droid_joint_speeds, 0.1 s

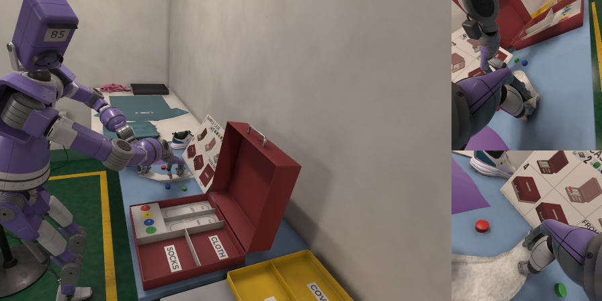R joints 75 6 -85 61 36 -46 42, 564 78 19, -1 0 -100, 89 45 -1, 34, tips 15 22 124, 24 71 125, 6 71 125, -10 40 66. L joints 59 58 -82 111 32 -30 30, 403 142 17, 5 -5 -100, -74 67 -7, 7, tips 15 -35 125, 24 -56 126, 6 -58 125, -10 -40 66. Torso joints 494. Base. Camera 351 -1182 806, 32 84 -44, 95 -31 10

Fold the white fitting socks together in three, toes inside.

[0.00, 0.00, 0.00, -0.01, 0.01, 0.00, -0.01, 0.65, 0.000, 0.000, 0.000, 0.000, 0.000, 0.000, 0.000, 0.000, 0.000, 0.000, 0.000, 0.000, 0.03, -0.05, 0.00, -0.04, 0.03, -0.02, -0.02, 1.00, 0.000, 0.000, 0.000, 0.000, 0.018, -0.004, 0.000, 0.016, -0.001, 0.000, 0.000, 0.000, 0.000, 0.000, 0.000, 0.00]
